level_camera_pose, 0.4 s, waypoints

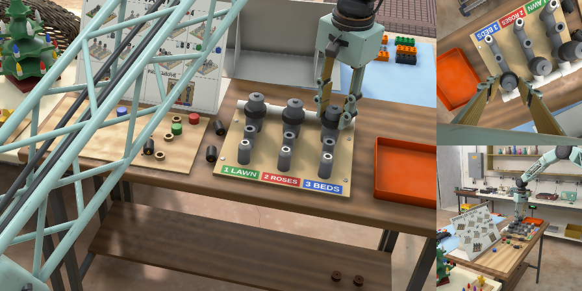R 301 764 1067, 0 100 0, -68 0 74, 53. Base. Camera 1662, 2 63 77, 100 -3 0
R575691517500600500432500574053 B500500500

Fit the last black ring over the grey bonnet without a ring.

R575692517500600500473500596048
